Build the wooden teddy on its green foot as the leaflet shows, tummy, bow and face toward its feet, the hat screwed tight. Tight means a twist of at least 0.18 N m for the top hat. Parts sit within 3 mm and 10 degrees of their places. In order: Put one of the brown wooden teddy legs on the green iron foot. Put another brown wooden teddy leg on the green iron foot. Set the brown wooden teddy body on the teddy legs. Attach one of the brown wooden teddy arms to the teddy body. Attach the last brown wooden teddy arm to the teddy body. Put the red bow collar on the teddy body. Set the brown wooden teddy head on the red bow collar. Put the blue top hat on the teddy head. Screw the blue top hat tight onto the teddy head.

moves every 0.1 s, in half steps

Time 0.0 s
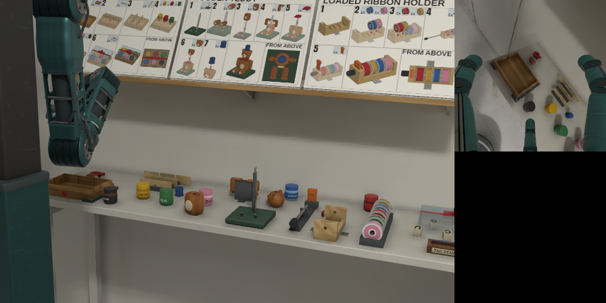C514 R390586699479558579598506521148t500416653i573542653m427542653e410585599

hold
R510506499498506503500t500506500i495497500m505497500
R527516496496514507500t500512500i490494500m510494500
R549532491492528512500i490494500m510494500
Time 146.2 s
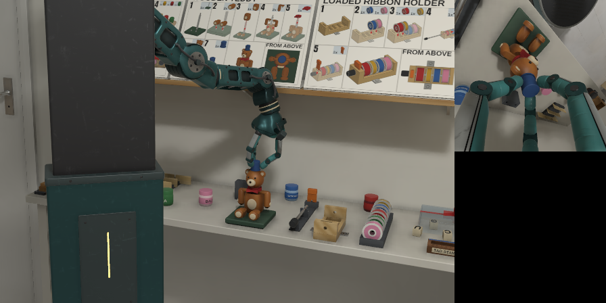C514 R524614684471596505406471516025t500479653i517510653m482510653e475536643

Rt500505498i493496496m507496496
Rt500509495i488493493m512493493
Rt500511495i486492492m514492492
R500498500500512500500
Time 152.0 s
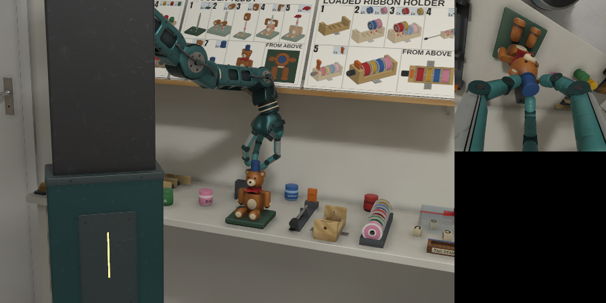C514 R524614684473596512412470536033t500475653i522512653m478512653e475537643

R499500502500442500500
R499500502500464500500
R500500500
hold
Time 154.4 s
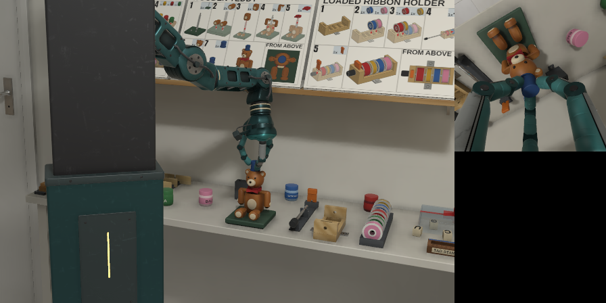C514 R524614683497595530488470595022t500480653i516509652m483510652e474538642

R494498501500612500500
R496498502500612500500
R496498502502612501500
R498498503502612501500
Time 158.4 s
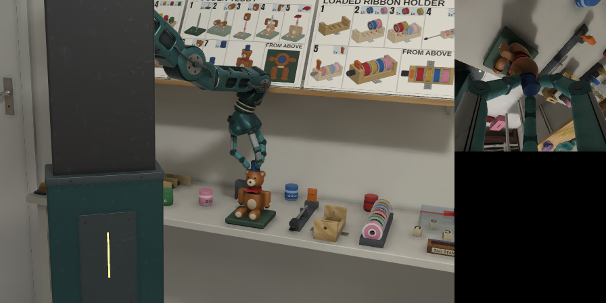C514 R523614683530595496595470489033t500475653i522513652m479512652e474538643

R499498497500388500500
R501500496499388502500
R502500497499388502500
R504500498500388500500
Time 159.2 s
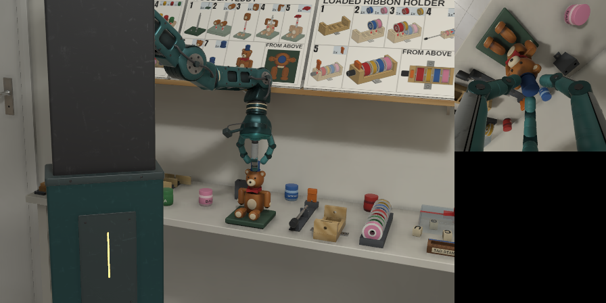C514 R524614683500596530500470596033t500475653i522513652m479512652e474537643

R502500501500388500500
R502500501498388499500
R502500504498388499500
R502500504500398500500
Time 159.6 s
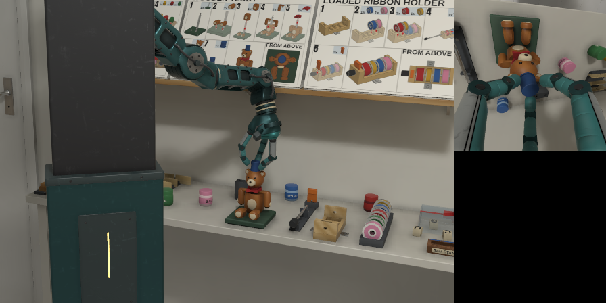C514 R524614683480596522435471571033t500475653i522513652m479512652e474537643

R501500503500412500500
R502500501501434498500
R499500502501454498500
R500500500500476500500
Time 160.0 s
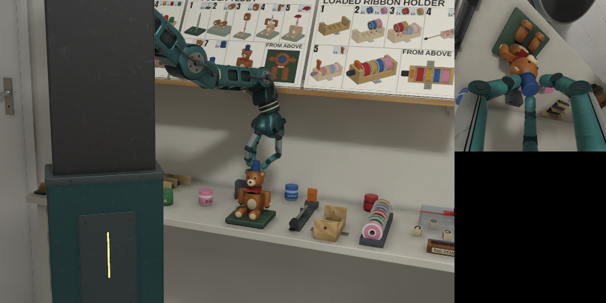C514 R524614684472596506406471519033t500475653i522513652m479512652e474537643

R500500500500492500500
hold
R498500499500500500500
hold
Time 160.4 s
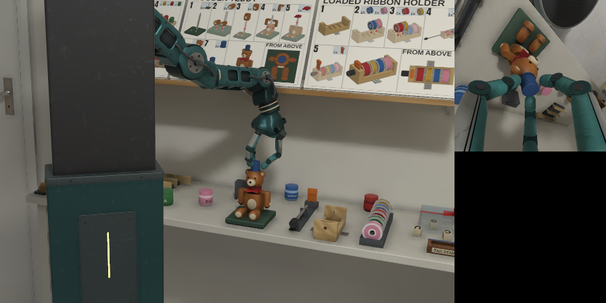C514 R524614684471596505406471516033t500475653i522513652m479512652e474537643

hold
hold
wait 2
R499502502
hold
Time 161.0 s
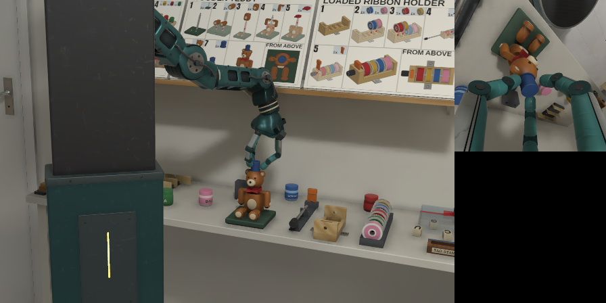C514 R524614684471596505406471516033t500475653i522513652m479512652e474537643

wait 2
Rt500506499i496498500m503498500
hold
Rt500506499i496498500m503498500
Rt500500499i496498500m504498500
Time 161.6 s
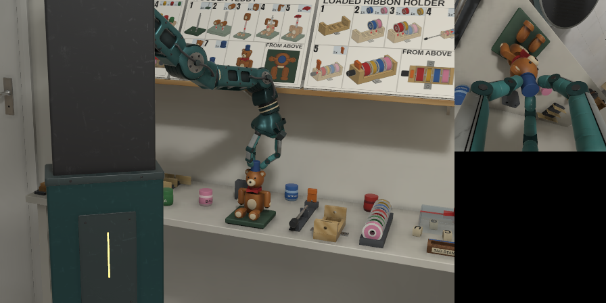C514 R524614684471596505406471516026t500478653i519511652m481511652e474537643

Rt500499500i496498500
Ri499500500m504498500
Rt500506498i496497497m503498498
Rt500510496i491495495m508495495
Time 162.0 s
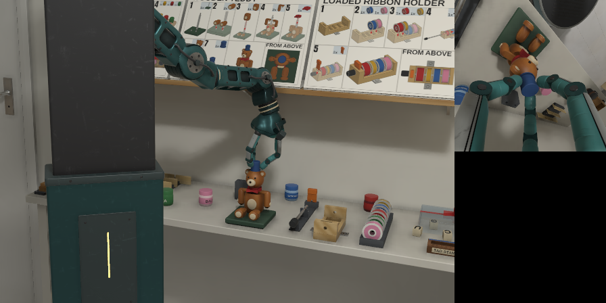C514 R524614684471596505406471516025t500477653i517510653m483510653e474537643

Rt500510496i491494495
hold
R501498498500514500500
R499498497500536500500
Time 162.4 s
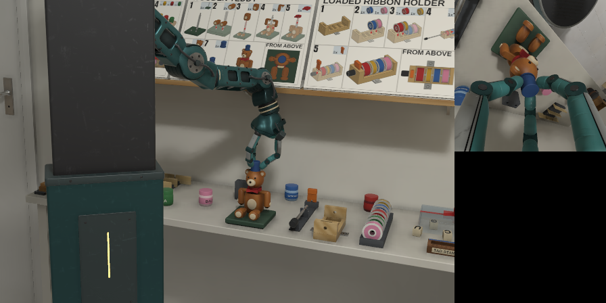C514 R524614684471596506406471519023t500479652i517510652m484510652e474537643

R499498497500564500500m507495497
R498498496500588500500
R497498498502604501500
R497498498500612500500
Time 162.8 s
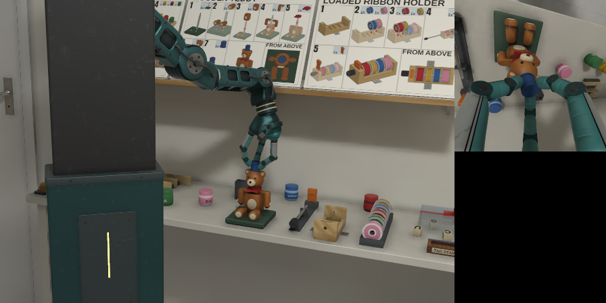C514 R524614684480596522434470569023t500479652i517510652m484510652e474537643

R497498498500612500500t500510496i491493495m508494495
R496498499500612500500t500511496i490493495m510493495
R496498499502614501500t500512495i488492494m511492494
R496498499502614501500i489492494m511492494
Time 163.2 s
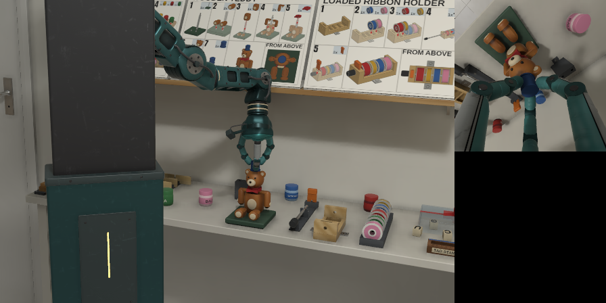C514 R524614684503595530508470595022t500479652i516509652m484509652e474538643

R497498501502612501500i489492494m511492494
R496498502500612500500i489492494m511492494
R496498502500612500500i489492494m511492494
R498498503502612501500i489492494m511492494
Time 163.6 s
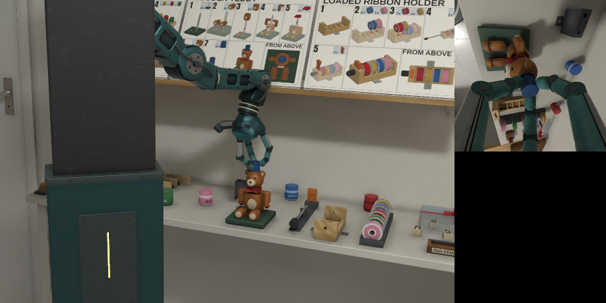C514 R524614684524595517576470557022t500479652i516509652m484509652e474537643

R498498503502614501500i489492494m511492494
R499498504502614501500i489492494m511492494
R499498504502612501500i489492494m511492494
R501498503503612499500i489491494m511491494
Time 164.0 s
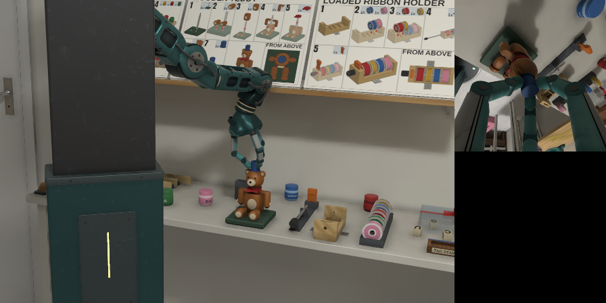C514 R524614684529596494594471481022t500479652i516509652m484509652e475536643

R501498503501608498500i489491494m511491494
R501498503500596500500i489491494m511491494
R501498503502578501500i489491494m510491494
R501498503501558498500i489491494m511491494
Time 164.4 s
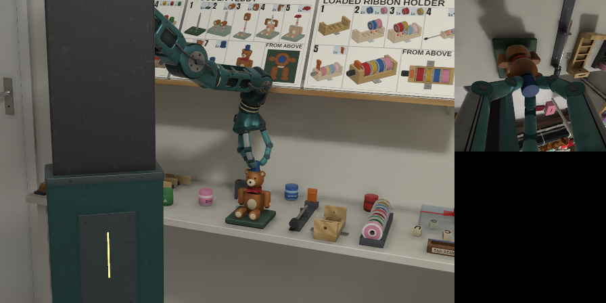C514 R524614684517596477558471424022t500479652i516509652m484509652e475536643

R499498502501536498500i489491494m511491494
Ri489491494m511491494
Ri489491494m511491494
Ri489491494m510491494
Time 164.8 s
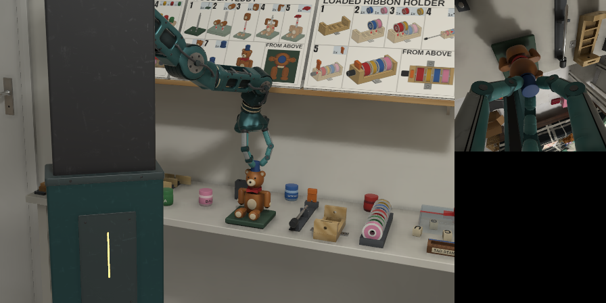C514 R524614684514596475545471415022t500479652i516510652m484509652e474537643

Ri489491494m511491494
Rt500506498i494495497m505495497
Rt500501500i499500500m501500500
Rt500499500i501500500m499500500
Rt500498500i501501500m499501500
Rt500498499i502501499m498501499
Rt500497499
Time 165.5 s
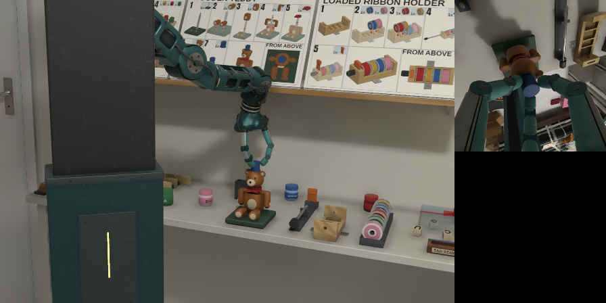C514 R524614684514596475545471416027t500478652i519511653m482511652e474537643

Rt500499500
hold
R499500497500488500500
R499500497500464500500i501501500m499501500
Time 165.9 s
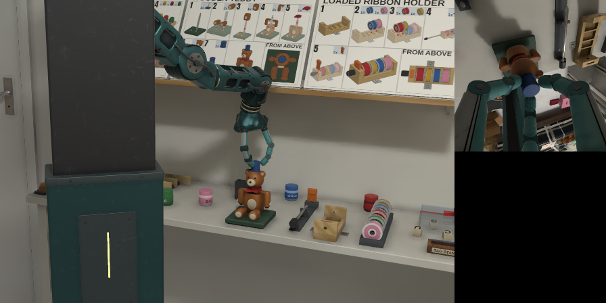C514 R524614684515596475548471417029t500476652i520511652m481511651e474537643

R498500499498436499500t500499500i502501501m498501501
R497500498498412499500
R495500497499396502500
R498500496499390502500
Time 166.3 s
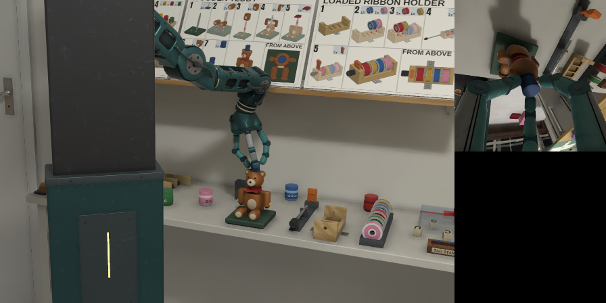C514 R523614684527596488587470460032t500475652i521512653m479512652e474538643

R501498496500388500500
R501500496500388500500
R501500496497388501500
R501498498498388499500
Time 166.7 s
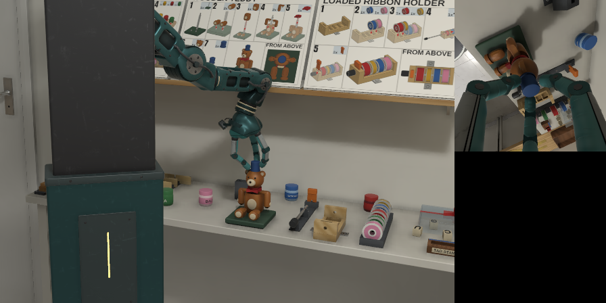C514 R524614683527595512588470538033t500475652i521512653m479512652e474538643

R501500498500386500500
R501500498499386502500
R503498499498388499500
R503500499498388499500
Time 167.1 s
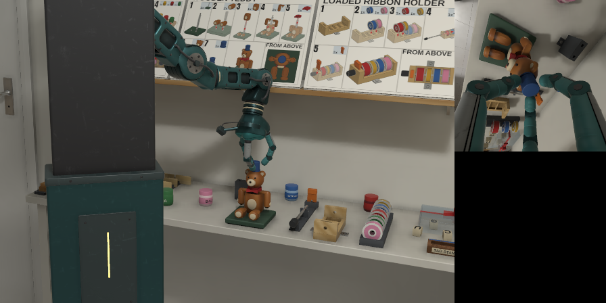C514 R524614683509595528530470591033t500475652i521512653m479512652e474537643

R502502501500386500500
R503500502500386500500
R503500502498388499500
R503498502498388499500
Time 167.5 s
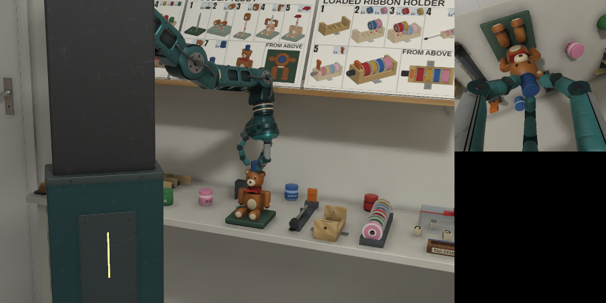C514 R524614683485596526452470582033t500475652i521512653m479512652e475537643

R501498503500394500500
R501500503500404500500
R501500503500422500500
R501500503501442498500
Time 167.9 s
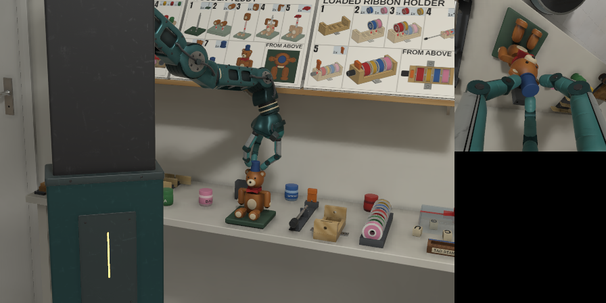C514 R524614684472595509410470531033t500475652i521512653m479512652e475536643

R502500501501464498500
hold
R500500500500498500500
R498500499
